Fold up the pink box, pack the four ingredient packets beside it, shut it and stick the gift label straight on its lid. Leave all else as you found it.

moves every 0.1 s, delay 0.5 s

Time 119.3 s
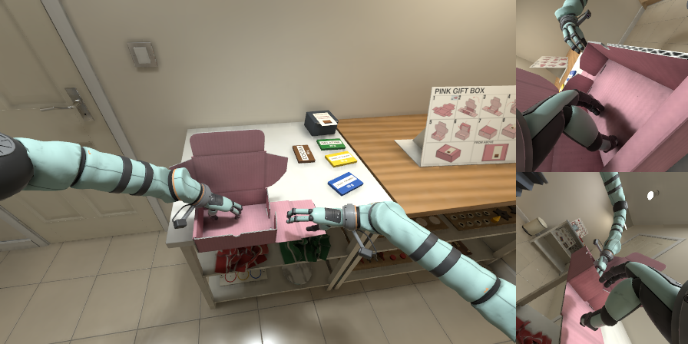C542 R529625331446577534419442502060t513503604i518575605m503576605e612602256 L474634345498598518401501485051t510488604i517425605m503424605e414542298 E492538

R507509489515509499500
R507509489515509500500
R507509489515509500500
R507510490516509500500
R507510490516509499500
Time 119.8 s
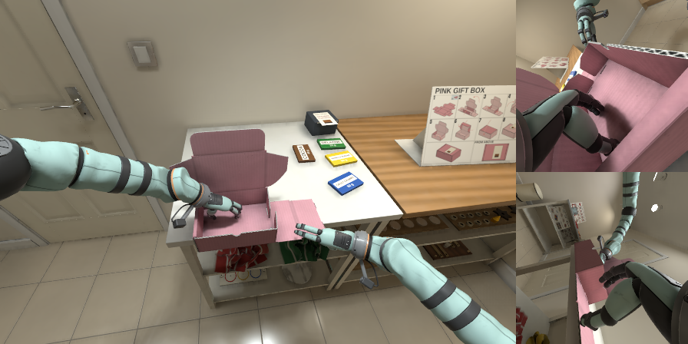C542 R535629325454563563419442498060t513503604i518575605m503576605e606611234 L474634345499598518401502485055t510492604i517425605m503424605e414542297 E492538

R505507492512507499500
hold
hold
hold
hold
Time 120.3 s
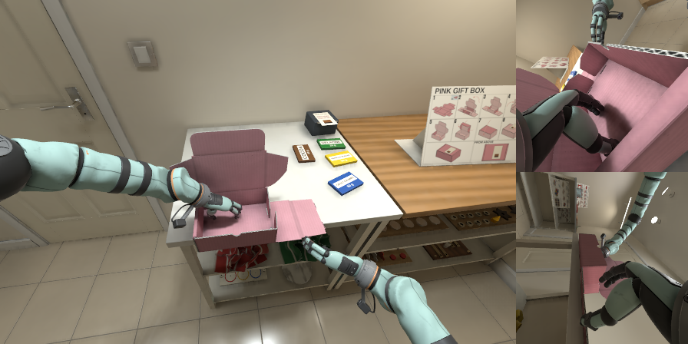C542 R540634320466540585418443495060t513503604i518575605m503576605e585621213 L474634345499598518401502485055t510492604i517424605m503424605e414542298 E492538

hold
hold
R499500502
hold
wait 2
R497514502507505500500
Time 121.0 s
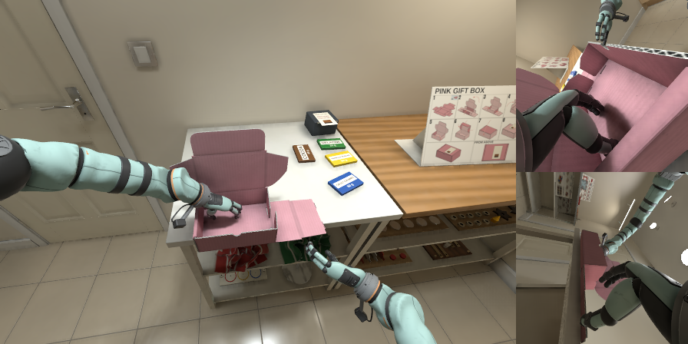C542 R541635318471534589417444494060t513503604i518575605m503576605e581621211 L474634345499598518401502485056t510492604i517424605m503424605e414542298 E492538

R494528504513509501500
R492533505515510501500
R492531509515510501500e461509514
R492520520511509501500e479508524
R493509531507507500500e489508530
R496497530505504500500
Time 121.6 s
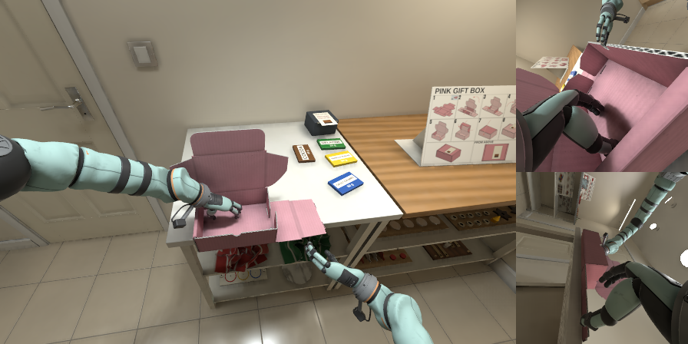C542 R540639319475527593417444494060t513503604i518575605m503576605e570624211 L474634345499598518401502485056t510493604i517424605m503424605e414542298 E492538

R497487522502502500500
R497475512498499499500
R496467504494496499500
R493467500489493499500
R490472499486491499500
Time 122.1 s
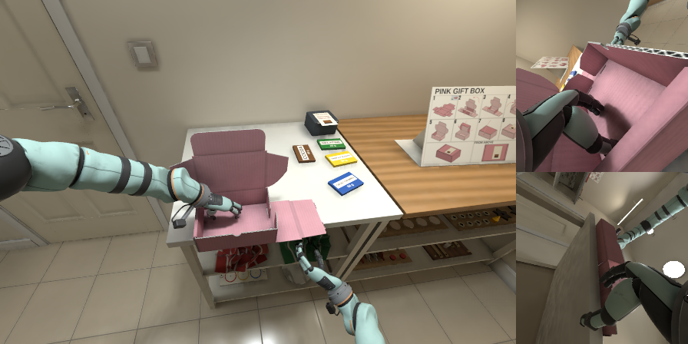C542 R537650329489505599418444494060t513503604i518575605m503576605e558629224 L474634345499598518401502485057t510493604i517424605m503424605e414542298 E492538

R490478499486489500500
R491484500487487500500m499501501
R494489501488486500500
R495492502488485500500
R495493502488484500500m499502500
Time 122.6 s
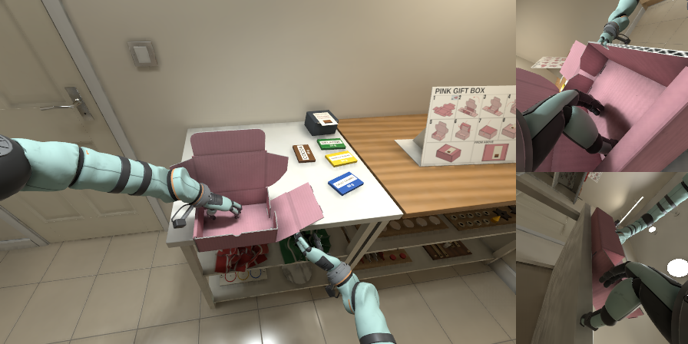C542 R534636334483516597417445494060t513503604i518575605m504575605e570628223 L474634345499598518401502485057t510493604i517424605m503424605e414542298 E492538

R496493502489484499500
R496493502489485499500
R495493503488486500500
R495493503486487501500
R495493503485489502500m501503499
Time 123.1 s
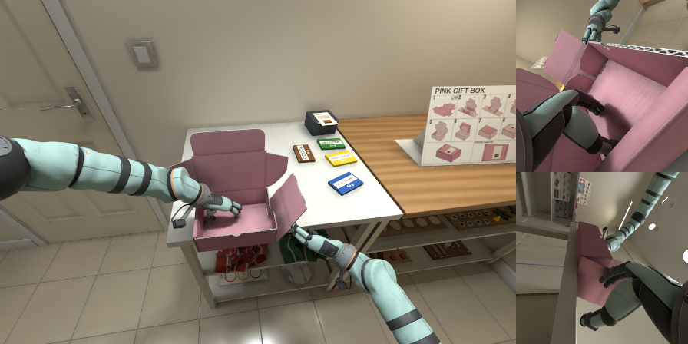C542 R530630333460538583419443487060t513503604i518575605m503575606e593621235 L474634345499598518401502485057t510493604i517424605m503424605e414542297 E492538

R494493503484491503500
R494494504483492503500
R494493505483493503500
R494492506483494504500
R493490508483495505500
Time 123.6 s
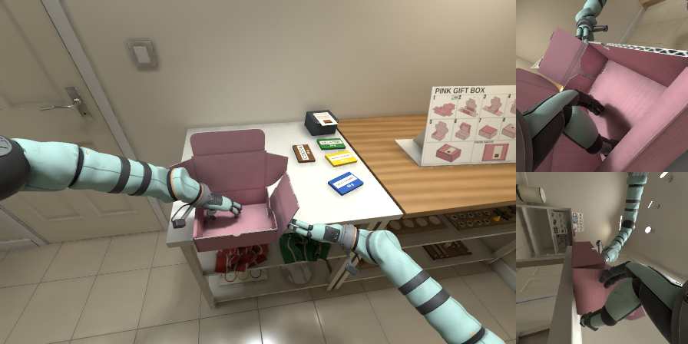C542 R527627333440554559424438480060t513503604i518575605m503575606e604612251 L474634345499598518401502485057t510493604i517424605m503424605e414542297 E492538

R492489511484496506500m499500500e490500519
R487486514489497506500i500502500m500499500e481508516
R482484517495499506500i500503500m500498500e476511516
R476487518501500503500e475510516
R471492515505501498500
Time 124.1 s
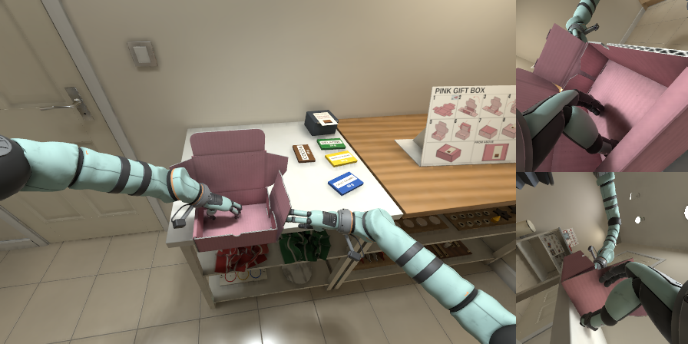C542 R524624334429564530431428492060t513503604i518574605m504577605e605606264 L474634345499598518401502486057t510493604i517424605m503424605e414542297 E492538

R471500511504506492500i500504499
R474508506501511488500
R482508502500511485500i500502500
R490505499500508482500
R493503499500507482500i500499501
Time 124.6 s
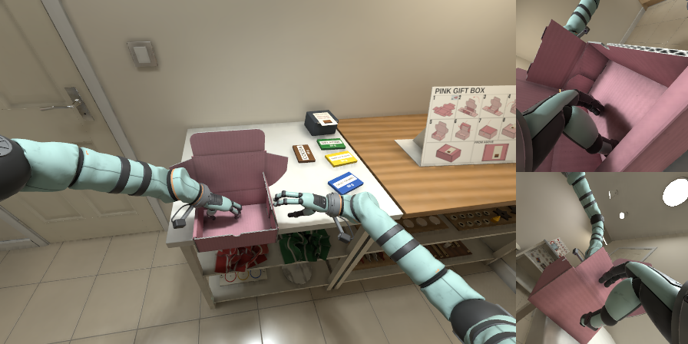C542 R515617342423560520438422498059t513503604i518574605m503576605e594610273 L474634345499598518401502486057t510493604i517425605m503424605e414542297 E492538

R494502499500506483500i500497500
R496500500500504490500i500497500
Ri500497500
R500500500500500499500
Ri500497501
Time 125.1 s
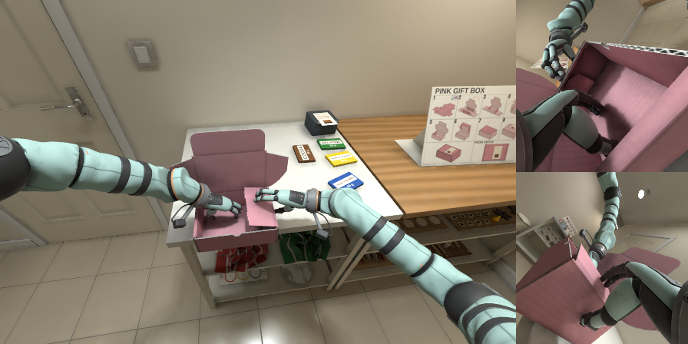C542 R506621345445577532420440508062t513503604i518579605m504576605e599601281 L474634345499598518401502486057t510493604i517424605m503424605e414542297 E492538

R499501501499500498500
R497502502499503492500
R495503503499506486500
R494504504498508483500
R494504505498509483500i500498500
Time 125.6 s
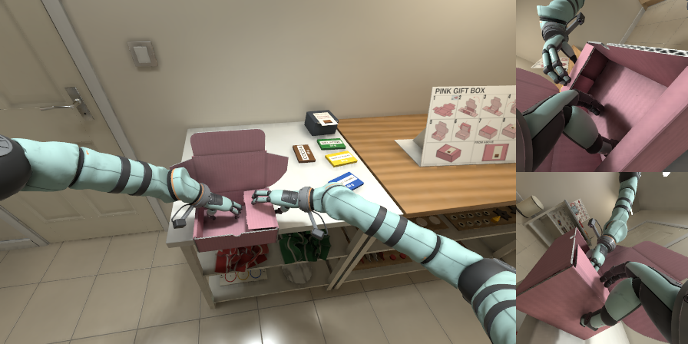C542 R505621345456583534414450512061t513503604i518577605m504576605e601597284 L474634345499598518401502486057t510493604i517424605m503424605e414542297 E492538

R495503505500506483500
R496503504503503482500t500502500i500501500
R497504503504501484500t500501500i500499500m500499500
R497505504505499487500t500504500i500501499m500497500
R499505504505497491500t500506500i500497500m500498500
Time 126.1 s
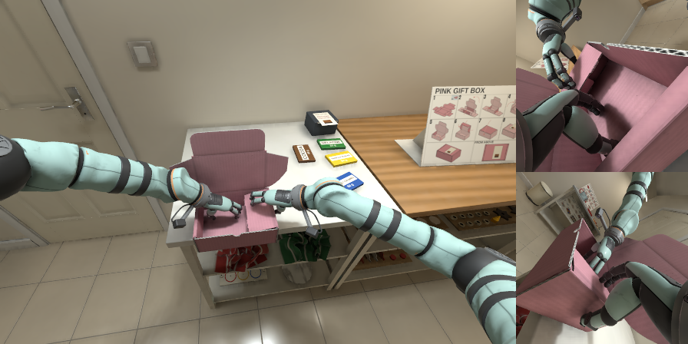C542 R504623346478591535407469521060t513503604i518575606m504576605e596595290 L474634345499598518401502485057t510493604i517424605m503424605e414542297 E492538

R501505504505495494500t500508500i500496500m500498500
R501505504505494496500t501508500i500494500m500497500
R501505504504494497500t501506500i500493500m500497500
R501506504502493497500t501506500i500493500m500496500
R502507504501491498500
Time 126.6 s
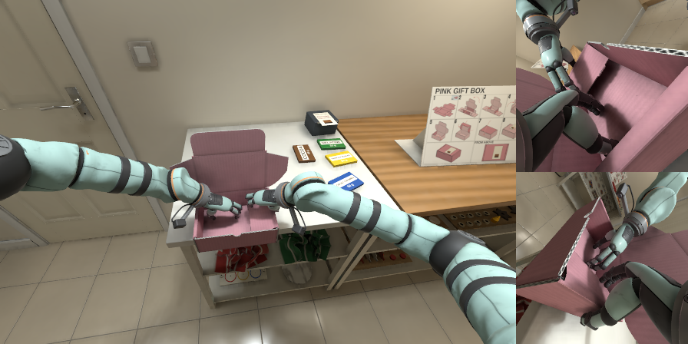C542 R503626348504591542403494522058t513504604i518575605m504574605e590593296 L474634345499598518401502485057t510493604i517424605m503424605e414542297 E492538

R502507504501490498500t500505500i500495500m500497500
R502507504501491498500t500505500i500495500m500497500
R503507504500492499500t500505500i500495500m500497500
R503507504500492500500m500497500
R502505503500493501500
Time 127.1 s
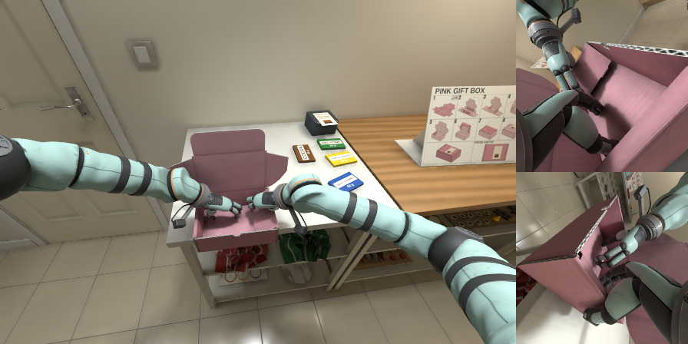C542 R504628350504587549400500510046t513512604i518570605m504570605e591591297 L474634345499598518401502485057t510493604i517424605m503424605e414542297 E492538

R502503503500494502500i500497500
R502501503500495502500t500504500i500495500m500497500
R502500502500495502500t500505500m500497500
R502499501500496502500t500505499i500495499m500496500
R502499501500498502500t500506499i500494499m500496500
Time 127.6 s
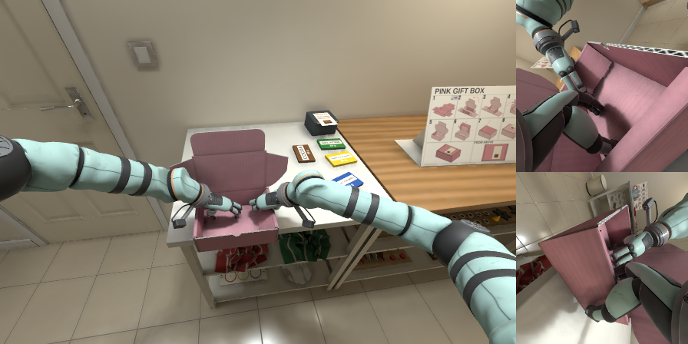C542 R506631352498587550400501493036t513517604i518565605m504566605e592588298 L474634345499598518401502485057t510493604i517424605m503424605e414542297 E492538

R501499501500499503500t500507499i500492499m500496500
R501498501500499503500t500507498m500496499
R501498501499499502500t500508498i499492499m500496499
R501498501499498502500t500509497i499491498m500496499
R502498500500498502500t500510498i499490498
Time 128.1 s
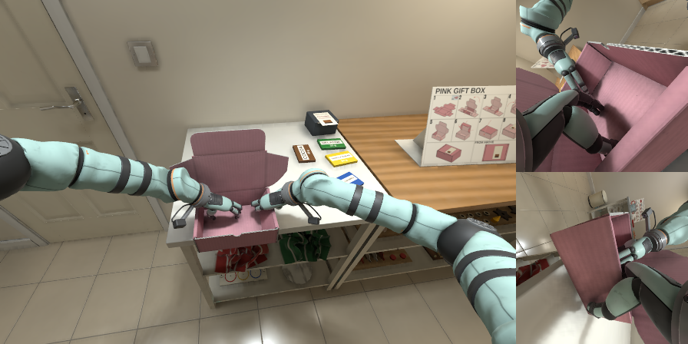C542 R507631352490587549401497484028t513522604i518563605m504562605e594587297 L474634345499598518401502485057t510493604i517424605m503424605e414542297 E492538

R502498500500499503500t500511497i500489498m500495499
R501497501500499503500t500511497i500489498
R501497501500498504500t501513496i500487497m500494499
R502496500499498504500t500514495i499486496
R502496500499498504500t500515495i499486496m500493498
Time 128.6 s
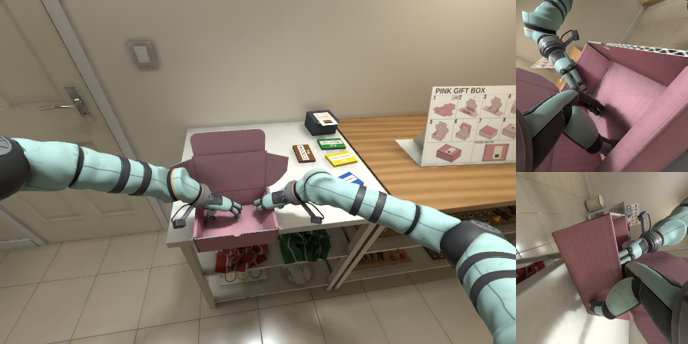C542 R507631352485586548402493482022t513525603i518560605m504559605e595587296 L474634345499598518401502485057t510493604i517424605m503424605e414542297 E492538

R502496501500497504500t500516495i499485496
R502496501500498504500t500516494i499484495m500492497
R501496500t500517493i500483495m500492497
hold
Rt500519493i500482495m500491497
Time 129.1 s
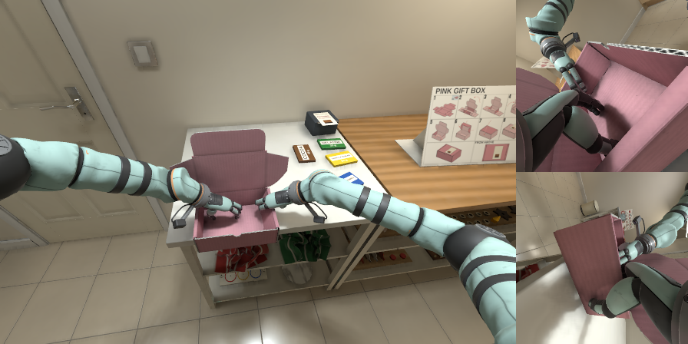C542 R508630352478586547403486479019t514527603i518559605m504558605e597588294 L474634345499598518401502485057t510493604i517424605m503424605e414542297 E492538

hold
Rt500521492i498481494
R500497500500500499500t500522490i498481493m501491496
R499498500500501497500
R499498500500502497500t500524489i500480493m501490496
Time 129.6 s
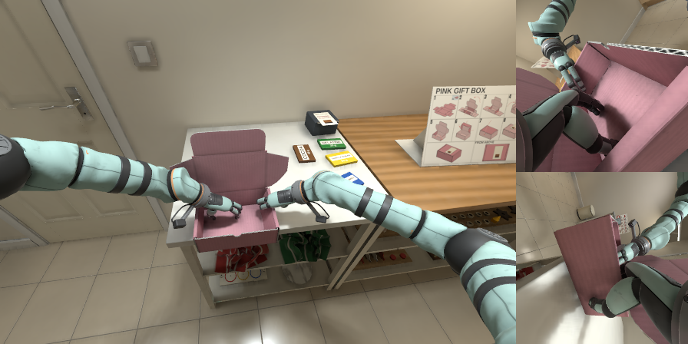C542 R508630352473585546404482477018t514528603i519559605m503557605e597589293 L474634344499598518401502485057t511493604i517424605m503424605e414542297 E492538

R498498500500502497500
R498499500501502497500t500526488i500480493
R497499499501502497500t500519492i499486495m500494498
R497500499500501496500t500507498i499496499m500498500
R496501499500502496500t500501500i499501500m500501500
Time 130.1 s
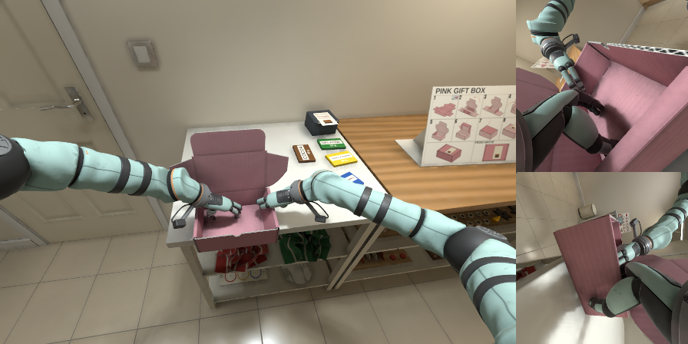C542 R508630352476585546404485478016t514528604i517557605m504556605e596588294 L474634345499598518401502485057t511493604i517424605m503424605e414542297 E492538

R495504499501504493500t500500499i500502500m500502500
R495507499501504491500t500503499i500501500m500501500
R496505500t501503499i500501500m500501500
R499502500t499500500i500501500m500502501
R500501500t501515496i500492498m500497499
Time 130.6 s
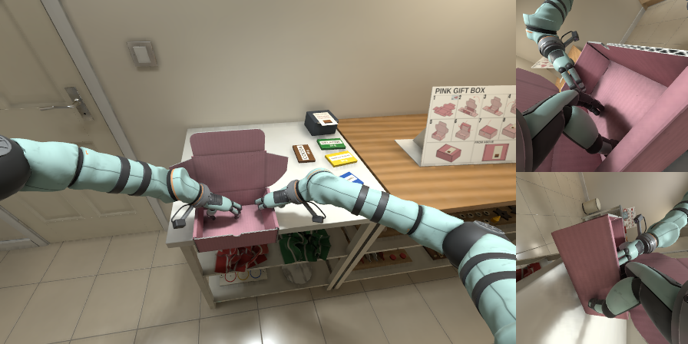C542 R507630352483586548402491482018t514525604i518556605m504555604e595587296 L474634345499598518401502485057t510493604i517424605m503424605e414542297 E492538

R500501500500500501500t503529488i499482494m500491497
R500500501t505538480i499474490m500487495
R500500501499499501500
R500500500t505536481m500489496
Rt505534481m500492497
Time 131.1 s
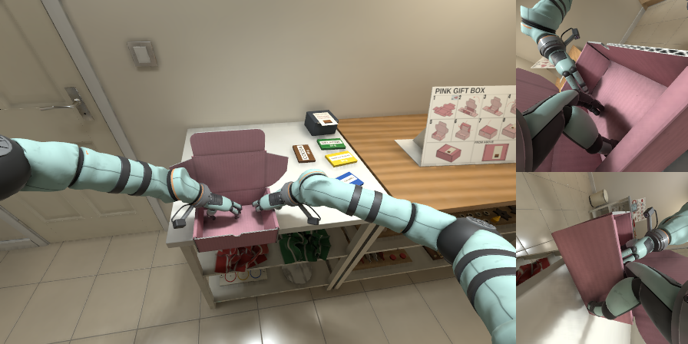C542 R507632352492586550401499485022t513523604i518558605m504557605e593586298 L474634345499598518401502485057t510493604i517424605m503424605e414542297 E492538

Ri500486494m500495499
R497499499500499502500
R499498499499496506500m501495498
R501497499499494510500m501494497
R501497500499494510500
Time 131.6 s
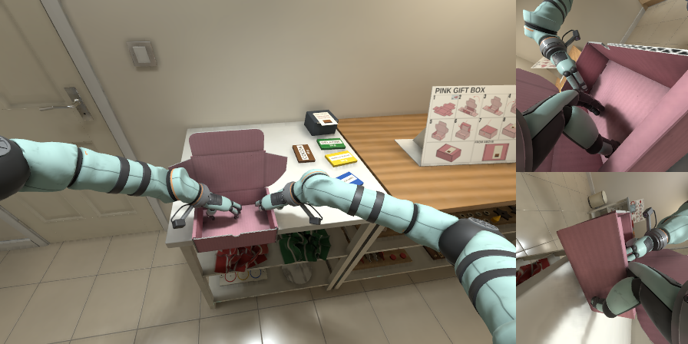C542 R507632352491587549401498485004t512531602i517546602m503548602e594586297 L474634345499598518401502486058t511495604i517425605m503424605e413542297 E492538

R501497500499495508500
R502497499499495508500t505533480
R501497499500495509500t505536479i495481490m500489495
hold
R500497499501498503500
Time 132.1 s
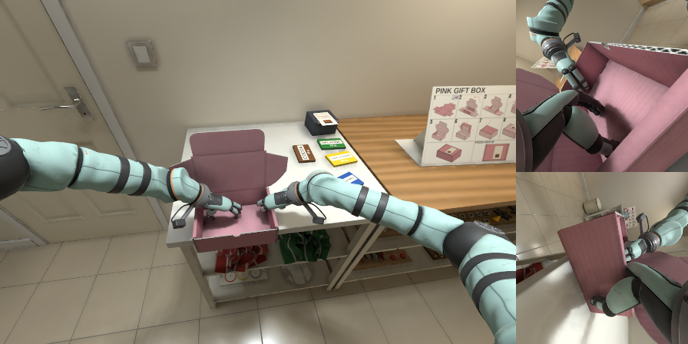C542 R508631352479586547403488479004t514530603i521546603m504547603e596587295 L474634345499598518401502485058t511494604i517425605m503424605e414542297 E492538

hold
hold
R499501499502501497500t504533481i499482492
R498505499503504492500t503527486i499487494m499491495
R498508499503504493500t502523490i499489496m499492496
